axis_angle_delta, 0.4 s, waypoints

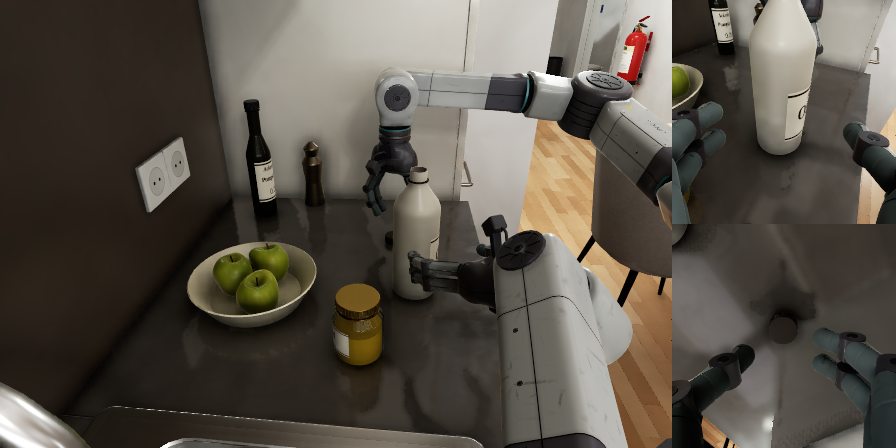R 561 -504 74, 0 0 -100, 88 -48 0, 45, tips 0 -32 146, 12 30 147, -12 30 147. L 472 -246 130, 39 -87 -29, -91 -41 -1, 93, tips 0 56 145, 12 -55 147, -12 -54 147. Camera 550 315 492, 14 -87 -48, -99 -13 -4

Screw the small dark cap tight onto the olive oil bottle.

right position: 0.0 0.0 -4.8; gripper: 3.8; thumb: 0.0 0.4 0.0; index: 0.0 -0.4 0.0; middle: 0.0 -0.4 0.0
left position: 0.0 0.0 0.0; gripper: 9.4; thumb: 0.0 0.0 0.0; index: 0.0 0.0 0.0; middle: 0.0 0.0 0.0
